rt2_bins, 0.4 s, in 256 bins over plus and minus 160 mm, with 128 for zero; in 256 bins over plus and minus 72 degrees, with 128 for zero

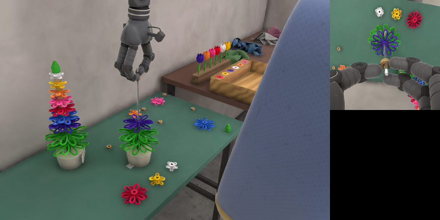R 580 91 323, 5 4 -100, -30 95 2, 5, tips 0 -16 159, 15 16 161, -15 7 159. Camera -119 553 674, 67 -56 -49, -63 -78 3

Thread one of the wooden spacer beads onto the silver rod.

0 127 127 84 143 109 127 255 128 128 128 128 128 128 128 128 128
